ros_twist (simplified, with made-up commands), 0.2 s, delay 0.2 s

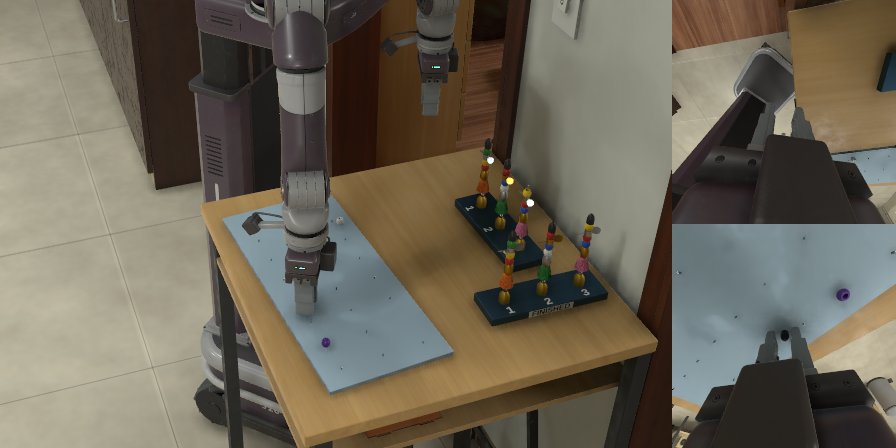R 275 -509 827, 0 0 -100, 32 -95 0, 22. L 256 23 907, -1 1 -100, 48 -88 -1, 26. Camera 889 -1619 1937, -36 71 -60, 89 46 1

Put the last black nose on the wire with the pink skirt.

right_twist: {linear: {x: 0.000, y: 0.000, z: 0.000}, angular: {x: 0.00, y: 0.00, z: 0.00}}
right_gripper: {position: 0.022}
left_twist: {linear: {x: 0.000, y: 0.000, z: 0.000}, angular: {x: 0.00, y: 0.00, z: 0.00}}
left_gripper: {position: 0.026}
